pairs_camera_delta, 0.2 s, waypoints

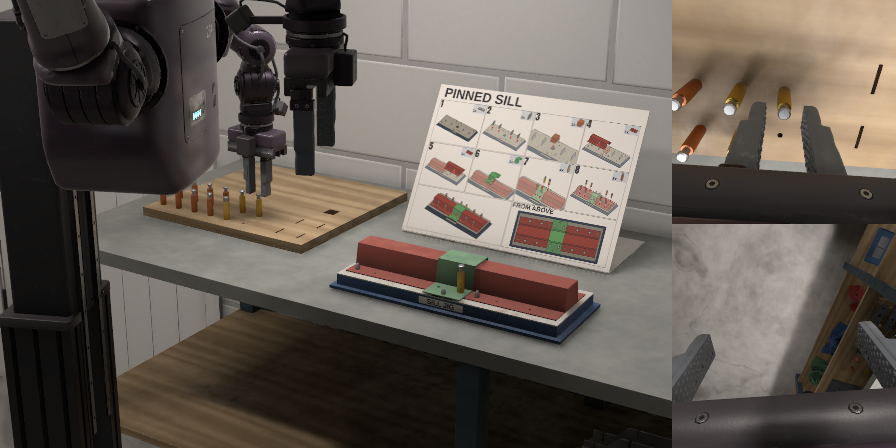R -23 -85 1271, 0 94 34, 18 -33 93, 110. L -153 -70 2204, 0 94 34, 83 19 -53, 27. Base. Camera 746, -1 -94 -33

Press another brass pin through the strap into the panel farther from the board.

R: position x=+0 y=+0 z=+1 rotation rx=+0.0 ry=+0.0 rz=-0.1 | L: position x=+1 y=+31 z=+12 rotation rx=+0.1 ry=+0.0 rz=+0.0 | base forward=+0 left=+0 turn_left=+0.0
